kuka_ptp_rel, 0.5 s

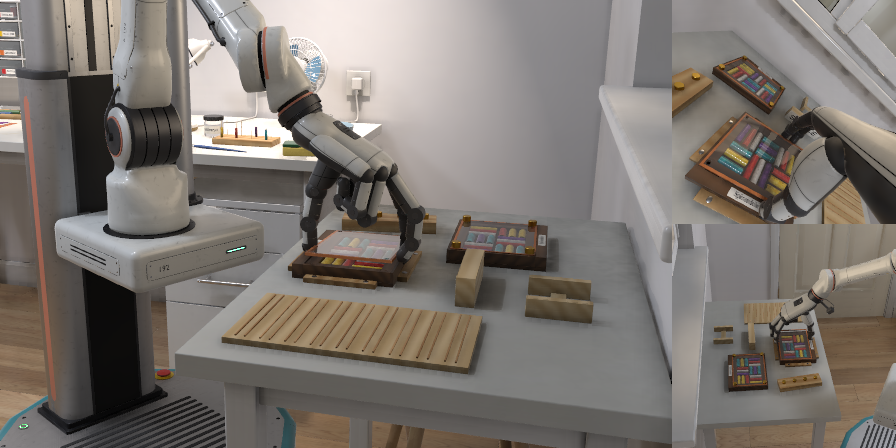R joints 8 2 121 31 36 -77, 582 19 40, 1 -3 -100, 88 48 0, 119, tips 20 -3 176, 34 137 178, 9 138 178, -14 61 79, -31 60 72. Torso joints 313. Base. Camera 1339 -787 377, -68 68 -27, 71 71 1

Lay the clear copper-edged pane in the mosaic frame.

PTP_REL {A1 0.00, A2 -0.53, A3 -0.55, A4 -1.37, A5 0.96, A6 1.05}
GRIP(126.7)
SET_thumb({thumb_x -1.0, thumb_y -14.4, thumb_z -1.2})
SET_index({index_x 0.2, index_y 9.1, index_z -1.0})
SET_middle({middle_x 0.0, middle_y 9.6, middle_z -0.4})
